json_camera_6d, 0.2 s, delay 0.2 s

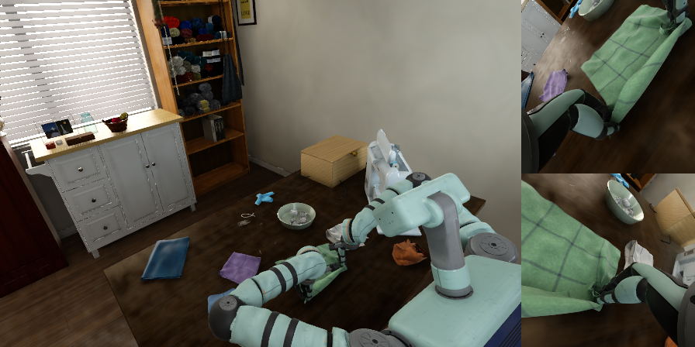R 308 334 1071, 10 96 25, -2 -24 97, 0, tips 15 34 106, 19 43 106, 3 41 106. L 152 412 950, 23 95 20, 44 8 -90, 0, tips 15 -33 104, 17 -45 104, 4 -43 102. Base. Camera 845, -8 -88 -47
{"right": {"position": [0.308, 0.334, 1.071], "rotation": [-0.995, 0.097, 0.005, -0.019, -0.245, 0.969], "gripper": 0.000, "thumb": [0.015, 0.034, 0.106], "index": [0.019, 0.043, 0.106], "middle": [0.003, 0.041, 0.106]}, "left": {"position": [0.152, 0.412, 0.950], "rotation": [0.869, -0.295, 0.397, 0.437, 0.082, -0.896], "gripper": 0.000, "thumb": [0.015, -0.033, 0.104], "index": [0.017, -0.045, 0.104], "middle": [0.004, -0.043, 0.102]}, "base": [0.000, 0.000, 0.000]}

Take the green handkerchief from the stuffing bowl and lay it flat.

{"right": {"position": [0.315, 0.338, 1.064], "rotation": [-0.994, 0.108, -0.009, -0.033, -0.226, 0.974], "gripper": 0.000, "thumb": [0.013, 0.046, 0.103], "index": [0.017, 0.036, 0.103], "middle": [0.004, 0.037, 0.105]}, "left": {"position": [0.155, 0.414, 0.948], "rotation": [0.869, -0.293, 0.398, 0.435, 0.073, -0.897], "gripper": 0.000, "thumb": [0.014, -0.036, 0.103], "index": [0.018, -0.042, 0.103], "middle": [0.004, -0.043, 0.103]}, "base": [0.000, 0.000, 0.000]}
